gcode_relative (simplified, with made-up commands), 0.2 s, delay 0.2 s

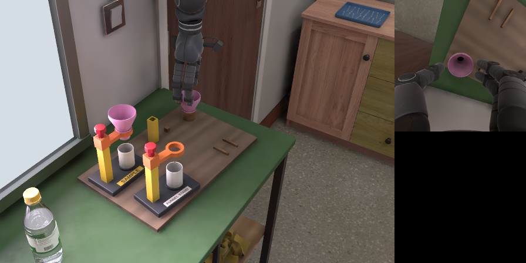R 576 -720 110, 1 0 -100, 24 97 0, 71, tips 0 -47 177, 15 46 178, -15 46 178. Base. Camera 552 358 804, 0 -79 -62, -100 -1 2

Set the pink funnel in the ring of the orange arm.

G91 G1 X0.2 Y0.3 Z-3.3 A0.0 B0.0 C0.0 S71.8
